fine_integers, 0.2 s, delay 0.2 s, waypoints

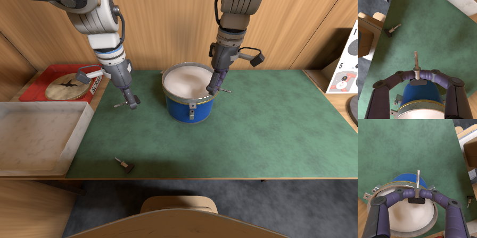R 441 -117 181, 0 0 -100, -85 53 0, 7, tips 0 -12 130, 0 11 130. L 400 147 163, -1 0 -100, 85 52 0, 7, tips 0 12 130, 0 -11 130. Base. Head 0 53. Camera 102 -3 484, 59 0 -80, 0 -100 0
44110,-11716,18125,-15212,27475,72,654,0,-1219,13027,0,1095,13024,40006,14709,16281,-15286,-27389,22,667,0,1223,12978,0,-1105,13008,0,0,0,14,9302

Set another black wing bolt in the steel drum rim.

44121,-11409,18159,-15100,27556,-74,0,0,-985,12874,0,620,12808,40023,15011,16234,-15289,-27406,70,0,0,963,12858,0,-737,12767,-565,-1332,-18,44,9295
